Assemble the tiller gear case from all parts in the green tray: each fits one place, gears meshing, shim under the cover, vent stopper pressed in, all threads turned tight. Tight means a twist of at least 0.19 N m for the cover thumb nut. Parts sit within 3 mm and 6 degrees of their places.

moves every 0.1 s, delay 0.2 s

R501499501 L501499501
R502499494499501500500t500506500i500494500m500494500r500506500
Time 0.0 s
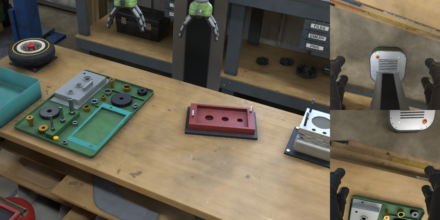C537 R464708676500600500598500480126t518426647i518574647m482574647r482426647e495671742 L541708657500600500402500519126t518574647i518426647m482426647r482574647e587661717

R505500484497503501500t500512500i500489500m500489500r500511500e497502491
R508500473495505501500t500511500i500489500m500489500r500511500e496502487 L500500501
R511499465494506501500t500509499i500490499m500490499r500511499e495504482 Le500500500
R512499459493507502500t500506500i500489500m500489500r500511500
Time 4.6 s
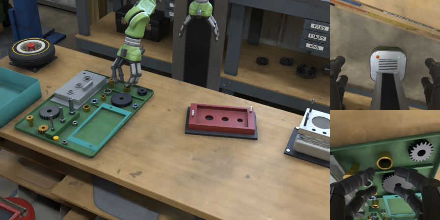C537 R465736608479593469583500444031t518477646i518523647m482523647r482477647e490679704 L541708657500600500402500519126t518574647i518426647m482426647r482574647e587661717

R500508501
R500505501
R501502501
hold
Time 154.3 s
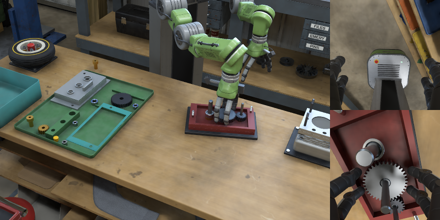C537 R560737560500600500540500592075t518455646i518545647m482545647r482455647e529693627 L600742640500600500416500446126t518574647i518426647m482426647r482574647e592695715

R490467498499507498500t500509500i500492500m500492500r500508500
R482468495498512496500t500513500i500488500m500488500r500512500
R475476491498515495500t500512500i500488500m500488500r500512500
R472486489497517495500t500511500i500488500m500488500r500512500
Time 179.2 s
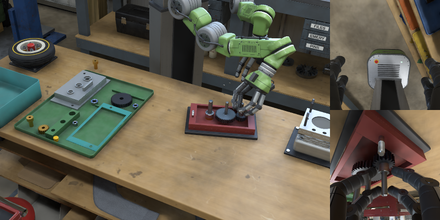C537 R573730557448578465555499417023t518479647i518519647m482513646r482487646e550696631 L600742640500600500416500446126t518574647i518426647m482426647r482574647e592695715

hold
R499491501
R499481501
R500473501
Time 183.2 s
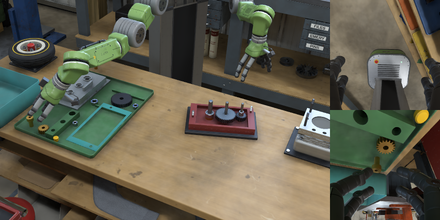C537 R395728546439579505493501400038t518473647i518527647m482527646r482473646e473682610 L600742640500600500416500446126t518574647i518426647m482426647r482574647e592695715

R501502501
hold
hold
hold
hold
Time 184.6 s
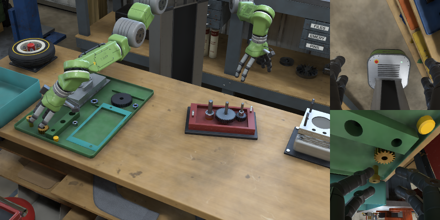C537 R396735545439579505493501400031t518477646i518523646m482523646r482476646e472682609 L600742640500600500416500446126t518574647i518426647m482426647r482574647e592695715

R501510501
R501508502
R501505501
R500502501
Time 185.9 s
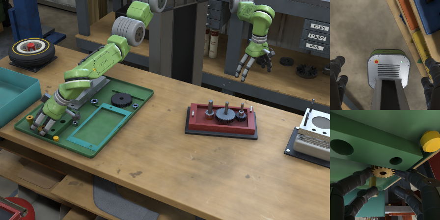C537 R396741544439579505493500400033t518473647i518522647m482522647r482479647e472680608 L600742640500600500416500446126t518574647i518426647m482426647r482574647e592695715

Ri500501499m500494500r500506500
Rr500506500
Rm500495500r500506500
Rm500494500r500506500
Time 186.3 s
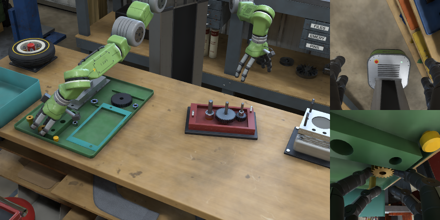C537 R396741544439579505493500400032t518473647i518521647m482516647r482485647e472680608 L600742640500600500416500446126t518574647i518426647m482426647r482574647e592695715

Rm500494500r500506500
Rm500494500
Rt500504499i500496499m500496498r500505498
Rt500511497i500486496m500487493r500514493
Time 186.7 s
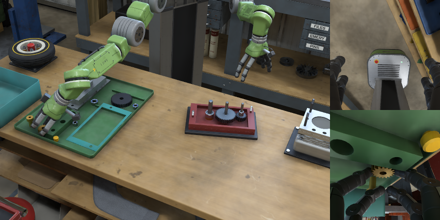C537 R396741544439579505493500400032t518473647i518522647m482509647r482493647e472680608 L600742640500600500416500446126t518574647i518426647m482426647r482574647e592695715

Rt500518494i500476490m500478487r500522486
Rt500519494i500474489m500476486r500525485
Rt500519493i500474488m500476486
Ri500474489
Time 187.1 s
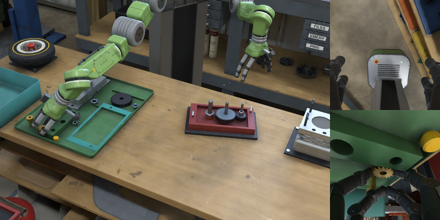C537 R396741544439579505493500400028t518476646i518520646m482506646r482496646e472680608 L600742640500600500416500446126t518574647i518426647m482426647r482574647e592695715

hold
hold
R500496502
R500494502
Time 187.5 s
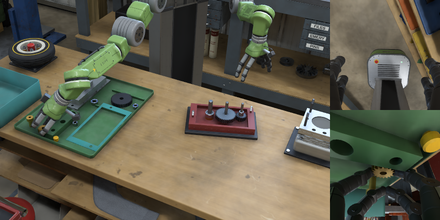C537 R396741544439579505493500400027t518476646i518519646m482506646r482496646e472680608 L600742640500600500416500446126t518574647i518426647m482426647r482574647e592695715

R501491502
R501489502
R501486501
R501485502
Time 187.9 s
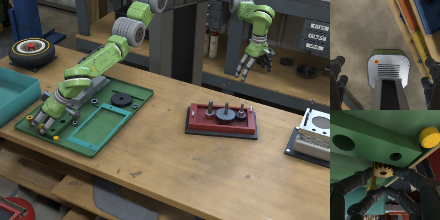C537 R396739544439579504493500400027t518476646i518519646m482506646r482496646e472681608 L600742640500600500416500446126t518574647i518426647m482426647r482574647e592695715

R501480502
R503478502
R508473502500499500500
R514469503
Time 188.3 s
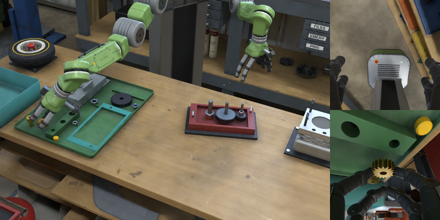C537 R396734544439579504493500400027t518476646i518519646m482506646r482496646e472682609 L600742640500600500416500446126t518574647i518426647m482426647r482574647e592695715

R524465505500499500500
R534465506500499500500
R544470507500499500500
R551478508501498500500
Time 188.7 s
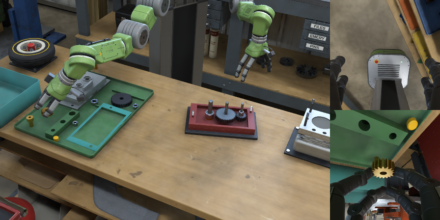C537 R403720545439579503495500400027t518476646i518519646m482506646r482496646e475684611 L600742640500600500416500446126t518574647i518426647m482426647r482574647e592695715

R555488508501498500500
R557495508501498500500
R557499508501498500500
R557499509501498500500
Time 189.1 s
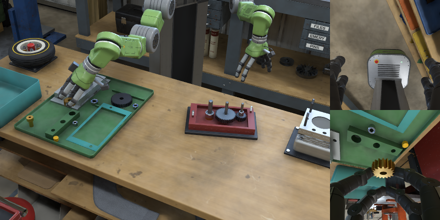C537 R421713546438579501498499400027t518476646i518519646m482506646r482496646e486691614 L600742640500600500416500446126t518574647i518426647m482426647r482574647e592695715

R557499509501498500500
R557500508500498500500
R558500508500498500500
R558500508501498499500
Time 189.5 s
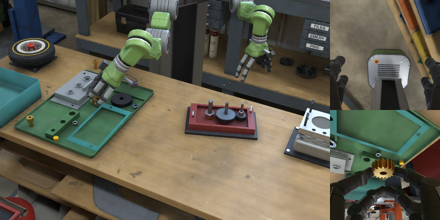C537 R448712549438578498503500400027t518476646i518519646m482506646r482496646e497696618 L600742640500600500416500446126t518574647i518426647m482426647r482574647e592695715

R557500508501498499500
R557500508501498500500
R558500509501498500500
R558499509500498500500
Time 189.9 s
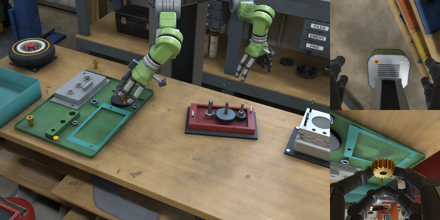C537 R472713551438579496506499400027t518476646i518519646m482506646r482496646e507698622 L600742640500600500416500446126t518574647i518426647m482426647r482574647e592695715

R558499508500498500500
R557500508501498500500
R557500509501498499500
R557499509500497499500
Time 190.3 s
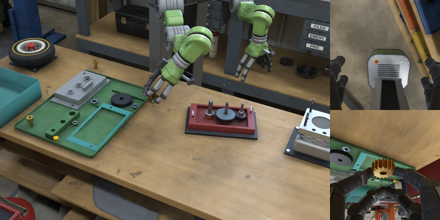C537 R493712553438578494509499400027t518476646i518519646m482506646r482496646e517696625 L600742640500600500416500446126t518574647i518426647m482426647r482574647e592695715

R557499509500497499500
R557500509500497500500
R557499508500498500500
R557499508500498499500
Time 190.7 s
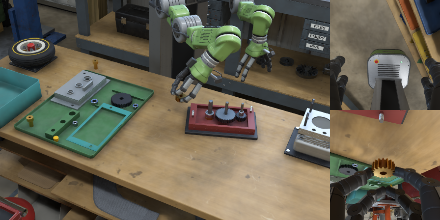C537 R519713555439579491514500401027t518476646i518519646m482506646r482496646e526687628 L600742640500600500416500446126t518574647i518426647m482426647r482574647e592695715

R556499508500497499500
R554499508500497499500
R547500508500498499500
R538501506500498499500
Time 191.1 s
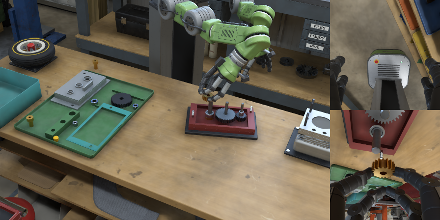C537 R543713557439578489517500401027t518476646i518519646m482506646r482496646e537678627 L600742640500600500416500446126t518574647i518426647m482426647r482574647e592695715

R524505504
R511507503
R503505502
hold
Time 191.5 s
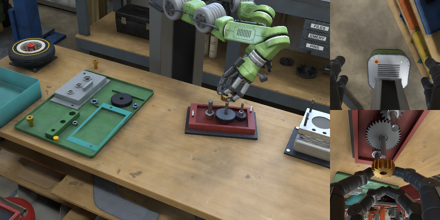C537 R557715559439578488519500402027t518476646i518519646m482506646r482496646e546674625 L600742640500600500416500446126t518574647i518426647m482426647r482574647e592695715

hold
hold
hold
hold
R499500501
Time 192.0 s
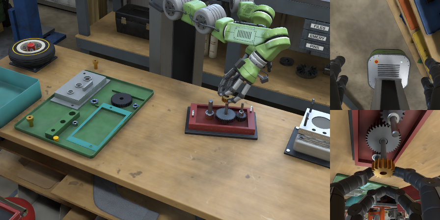C537 R558716559439579488519500402027t518476646i518519646m482506646r482496646e546675625 L600742640500600500416500446126t518574647i518426647m482426647r482574647e592695715

hold
hold
R499499501
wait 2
R500500500501500500500
R501502500
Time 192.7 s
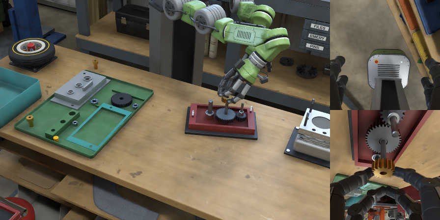C537 R557716559439579488519500402027t518476646i518519646m482506646r482496646e546675625 L600742640500600500416500446126t518574647i518426647m482426647r482574647e592695715

R500504500501500500500e502499498
R500504501e501500499
R500505502
R500505502e500502500
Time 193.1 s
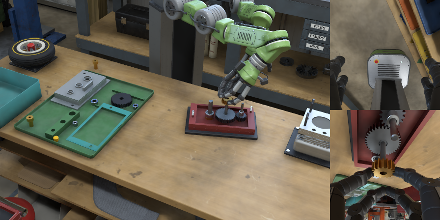C537 R558717558439579489519502402027t518476646i518519646m482506646r482496646e547675625 L600742640500600500416500446126t518574647i518426647m482426647r482574647e592695715

hold
hold
hold
R499499501
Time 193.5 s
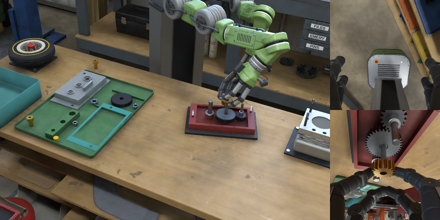C537 R558719559439579489519502402027t518476646i518519646m482506646r482496646e547675625 L600742640500600500416500446126t518574647i518426647m482426647r482574647e592695715

R499500502
R499506502
R500513501
R500517500
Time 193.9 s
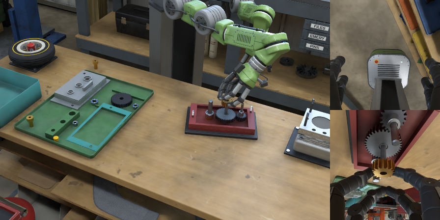C537 R558720559439579489519501402027t518476646i518519646m482506646r482496646e547676625 L600742640500600500416500446126t518574647i518426647m482426647r482574647e592695715

R500515500
R499513501
R499511502
R499508502
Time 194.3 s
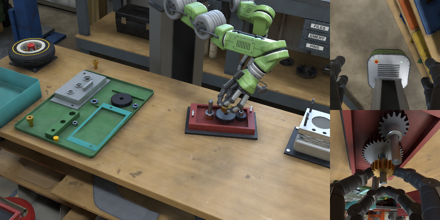C537 R558726558439579490519502402027t518476646i518519646m482506646r482496646e547680624 L600742640500600500416500446126t518574647i518426647m482426647r482574647e592695715

R499505501t500514496i500480493m500481491r500519490
R499502501t500505499i500493498m500493497r500507497
Rt500499500i500501500m500501500r500499500
Rt500499500i500501500m500501500r500499500
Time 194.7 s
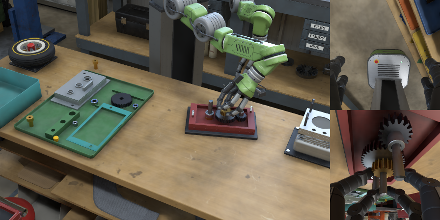C537 R558730558439579489519502402028t518476646i518520646m482506646r482496646e547683625 L600742640500600500416500446126t518574647i518426647m482426647r482574647e592695715

Rt500499500i500502500m500502500r500499500
Rt500498500i500502500r500498500
Rt500495500i500505500m500507500r500493500
Rt500493500i500506500m500514500r500486500
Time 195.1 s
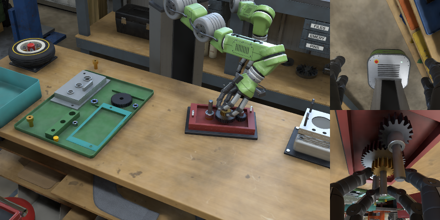C537 R558730558439579489519501402033t518474647i518522646m482509646r482494646e546683625 L600742640500600500416500446126t518574647i518426647m482426647r482574647e592695715

R500500501t500496500i500504500m500517500r500482500
Rt500499500i500501500r500485500
Rt500503500
Rt500504500
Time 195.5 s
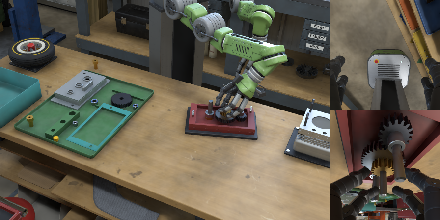C537 R558730558439579489519502402044t518468647i518527647m482522646r482479646e546683625 L600742640500600500416500446126t518574647i518426647m482426647r482574647e592695715

Rt500505500
Rt500503500
hold
R499497501
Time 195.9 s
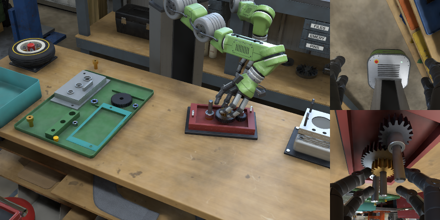C537 R558730558439579489519501402039t518472647i518527647m482527646r482473646e546683625 L600742640500600500416500446126t518574647i518426647m482426647r482574647e592695715

R499490501
R497484501500499500500
R486487502501497497500
R472494503501495495500t500497500i500503500m500503500r500497500
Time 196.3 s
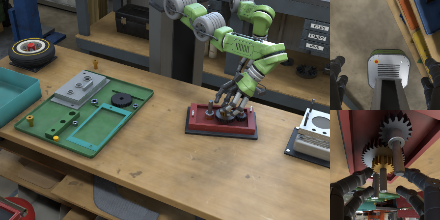C537 R558728558440579489519501402038t518473647i518527647m482527646r482473646e546683625 L600742640500600500416500446126t518574647i518426647m482426647r482574647e592695715

R458498505502493493500t500492500i500509500m500508500r500492500
R450498506503491491500t500487500i500514500m500514500r500486500
R445499508504490490500t500484500i500517500m500517500r500483500
R443499510504489490500t500487500i500513500m500514500r500486500
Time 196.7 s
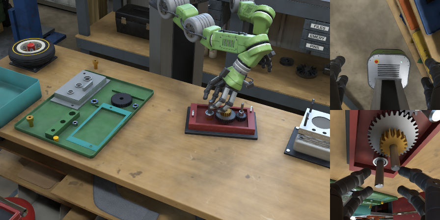C537 R545725560448584486528501404048t518468647i518532647m482531646r482469646e537686630 L600742640500600500416500446126t518574647i518426647m482426647r482574647e592695715

R443499510505489490500i500508500
R442499508506489490500
R443499500506489490500
R443499493506488491500
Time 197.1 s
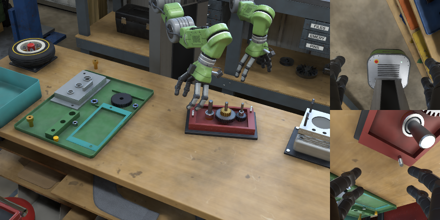C537 R523725564465592483544500410077t518453647i518546647m482547646r482453647e521694641 L600742640500600500416500446126t518574647i518426647m482426647r482574647e592695715

R442499493507489492500
R442500500507490492500
R443499508506491492500
R445498515505491493500
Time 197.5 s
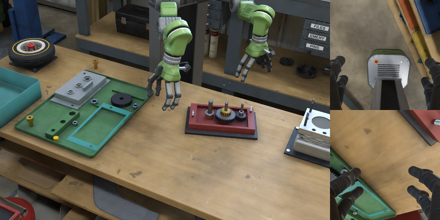C537 R499725563480597488558501418078t518453647i518547647m482547646r482453647e510695642 L600742640500600500416500446126t518574647i518426647m482426647r482574647e592695715

R449498525505492495500
R455499534505493495500
R460501541505493496500
R466504543506493496500
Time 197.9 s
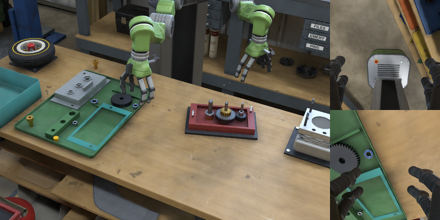C537 R477725572492599493568500426078t518453647i518547647m482547646r482453647e501692644 L600742640500600500416500446126t518574647i518426647m482426647r482574647e592695715

R475511538505494497500
R483516529504496498500
R491517517503498499500
R496514508
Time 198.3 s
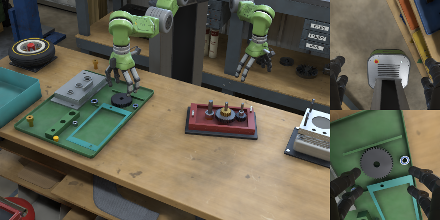C537 R465728588499600498574499433078t518453647i518547647m482547646r482453647e498690653 L600742640500600500416500446126t518574647i518426647m482426647r482574647e592695715

R499508503
R500502502
hold
hold
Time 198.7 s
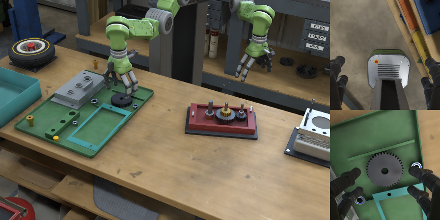C537 R463733591500600500575500434078t518453647i518547647m482547646r482453647e499693656 L600742640500600500416500446126t518574647i518426647m482426647r482574647e592695715

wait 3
R501500502
hold
hold
R500499501
hold
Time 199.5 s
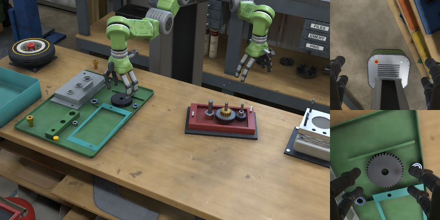C537 R464734591500600500575500434078t518453647i518547647m482547646r482453647e499693656 L600742640500600500416500446126t518574647i518426647m482426647r482574647e592695715

R500503501500498500500t500498500i500502500m500502500r500498500
R500510501500494500500
R500515501499492500500
R501517501499491500500
R501515502499493500500
